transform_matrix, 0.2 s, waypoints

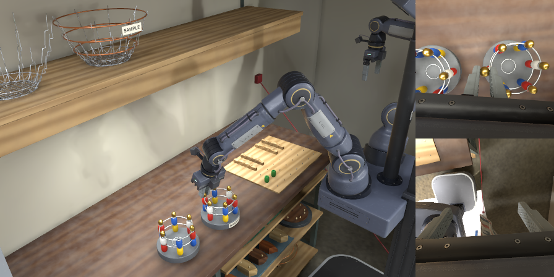R 278 -376 378, 0 0 -100, 0 -100 0, 110. L 403 567 161, 34 -4 -94, -12 -99 1, 15. Base. Camera -429 1287 993, 65 -59 -48, -69 -73 -4
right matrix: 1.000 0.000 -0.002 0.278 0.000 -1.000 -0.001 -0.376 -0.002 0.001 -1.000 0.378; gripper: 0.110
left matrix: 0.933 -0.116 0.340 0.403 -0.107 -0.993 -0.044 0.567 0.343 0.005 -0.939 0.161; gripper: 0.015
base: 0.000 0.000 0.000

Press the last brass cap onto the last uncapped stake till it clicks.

right matrix: 1.000 0.000 -0.001 0.278 0.000 -1.000 -0.002 -0.376 -0.001 0.002 -1.000 0.378
left matrix: 0.934 -0.114 0.339 0.384 -0.107 -0.993 -0.041 0.622 0.342 0.002 -0.940 0.157; gripper: 0.000
